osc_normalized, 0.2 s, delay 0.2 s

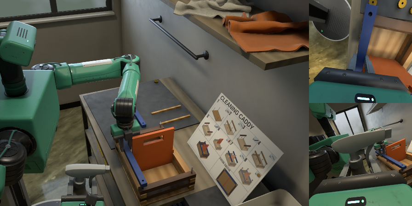R 310 -321 313, -12 99 -1, 98 12 -17, 51. L 429 14 128, -1 0 -100, 94 33 -1, 23. Base. Camera 462 -944 1018, 7 82 -57, 100 -7 3

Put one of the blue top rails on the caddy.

[0.000, 0.000, 0.000, 0.000, 0.000, 0.000, 0.16, -0.013, -0.004, -0.006, 0.000, 0.000, 0.000, 1.00, 0.000, 0.000, 0.000]
